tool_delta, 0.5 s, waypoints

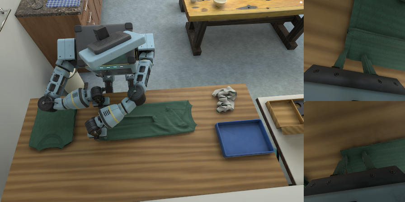R -340 1155 586, 0 100 0, 99 0 10, 44. L -332 1154 366, 0 100 0, 100 0 9, 44. Base. Camera 1172, 1 87 49, 100 -1 0

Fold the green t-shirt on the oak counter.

R500502505500500500499 L500502506500500500501 B500500500
